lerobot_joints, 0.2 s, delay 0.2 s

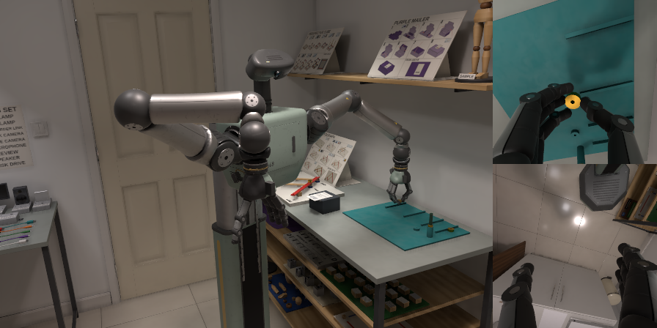R joints 163 60 -142 130 -84 33 55, 378 -346 374, 0 -1 -100, 0 100 -1, 126, tips 0 -75 145, 23 74 147, 0 74 147, -23 74 147. L joints 43 108 -85 87 -50 15 -55, 204 727 91, 0 0 -100, 64 77 1, 20, tips 0 16 144, 23 -11 145, 0 -21 147, -23 -11 145. Torso joints 793. Base. Camera 1058 -966 800, -73 63 -27, 67 74 -5
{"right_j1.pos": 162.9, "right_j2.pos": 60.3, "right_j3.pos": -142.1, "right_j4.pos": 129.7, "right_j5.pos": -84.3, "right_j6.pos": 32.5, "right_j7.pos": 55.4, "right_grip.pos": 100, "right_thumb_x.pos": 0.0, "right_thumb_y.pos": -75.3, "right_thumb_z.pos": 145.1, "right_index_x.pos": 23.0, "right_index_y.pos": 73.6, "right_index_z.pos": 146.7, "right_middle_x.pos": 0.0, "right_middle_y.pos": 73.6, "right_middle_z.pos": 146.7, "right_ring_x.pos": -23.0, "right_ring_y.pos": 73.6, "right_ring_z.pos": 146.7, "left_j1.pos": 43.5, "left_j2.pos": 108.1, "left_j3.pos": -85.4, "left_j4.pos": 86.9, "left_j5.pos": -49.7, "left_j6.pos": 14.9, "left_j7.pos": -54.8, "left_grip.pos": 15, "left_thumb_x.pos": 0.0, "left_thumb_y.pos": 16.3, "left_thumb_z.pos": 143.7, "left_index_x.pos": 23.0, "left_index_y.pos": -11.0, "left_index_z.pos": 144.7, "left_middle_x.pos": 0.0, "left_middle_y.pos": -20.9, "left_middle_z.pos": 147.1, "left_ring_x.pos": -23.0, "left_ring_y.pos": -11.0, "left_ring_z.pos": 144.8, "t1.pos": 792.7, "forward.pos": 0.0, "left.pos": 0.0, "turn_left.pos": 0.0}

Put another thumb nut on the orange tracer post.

{"right_j1.pos": 162.8, "right_j2.pos": 60.3, "right_j3.pos": -142.1, "right_j4.pos": 129.6, "right_j5.pos": -84.2, "right_j6.pos": 32.5, "right_j7.pos": 55.4, "right_grip.pos": 100, "right_thumb_x.pos": 0.0, "right_thumb_y.pos": -75.3, "right_thumb_z.pos": 145.1, "right_index_x.pos": 23.0, "right_index_y.pos": 73.6, "right_index_z.pos": 146.8, "right_middle_x.pos": 0.0, "right_middle_y.pos": 73.6, "right_middle_z.pos": 146.8, "right_ring_x.pos": -23.0, "right_ring_y.pos": 73.6, "right_ring_z.pos": 146.8, "left_j1.pos": 43.3, "left_j2.pos": 109.5, "left_j3.pos": -83.2, "left_j4.pos": 87.8, "left_j5.pos": -52.0, "left_j6.pos": 15.4, "left_j7.pos": -55.2, "left_grip.pos": 4, "left_thumb_x.pos": 0.0, "left_thumb_y.pos": 11.9, "left_thumb_z.pos": 142.8, "left_index_x.pos": 23.0, "left_index_y.pos": -12.0, "left_index_z.pos": 144.7, "left_middle_x.pos": 0.0, "left_middle_y.pos": -9.9, "left_middle_z.pos": 144.1, "left_ring_x.pos": -23.0, "left_ring_y.pos": -12.0, "left_ring_z.pos": 144.8, "t1.pos": 792.7, "forward.pos": 0.1, "left.pos": 0.0, "turn_left.pos": 0.0}
